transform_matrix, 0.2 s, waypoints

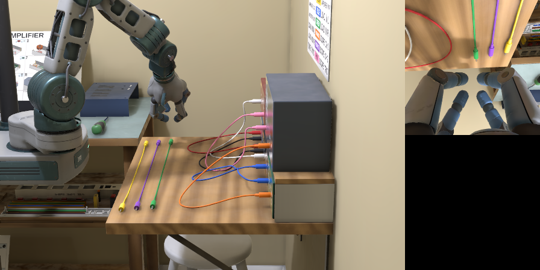R 404 212 102, 6 60 -80, -65 63 42, 29, tips 0 -24 158, 24 0 158, 0 24 157, -24 0 158. Base. Camera 567 -1697 604, -4 96 -29, 100 3 -2
matrix: -0.756 -0.652 0.056 0.404 -0.498 0.629 0.597 0.212 -0.424 0.423 -0.801 0.102; gripper: 0.029; thumb: 0.000 -0.024 0.158; index: 0.024 0.000 0.158; middle: 0.000 0.024 0.157; ring: -0.024 0.000 0.158
base: 0.000 0.000 0.000

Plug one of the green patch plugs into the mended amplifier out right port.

matrix: -0.734 -0.679 0.029 0.398 -0.531 0.599 0.599 0.214 -0.424 0.424 -0.800 0.080; index: 0.025 0.000 0.158
